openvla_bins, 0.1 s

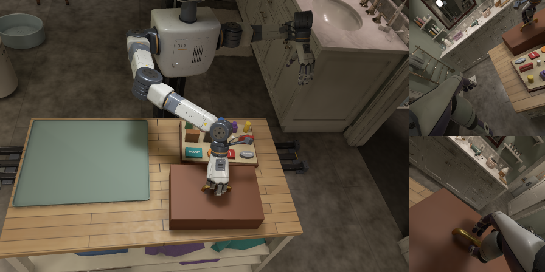R 51 185 1182, -15 61 77, 7 79 -61, 28, tips 15 25 125, 23 69 126, 6 68 126, -10 40 66, -22 39 60. L 397 -275 1399, -15 61 77, -33 -77 54, 96, tips 15 12 123, 21 -106 124, 4 -106 125, -13 -107 122, -28 -104 102. Base. Camera 1153, 15 -61 -77

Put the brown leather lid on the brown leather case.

128 129 129 128 128 128 73 128 128 128 128 128 128 128 128 128 128 128 128 128 128 128 128 128 128 128 128 128 255 128 128 128 128 128 128 128 128 128 128 128 128 128 128 128 128 128 128
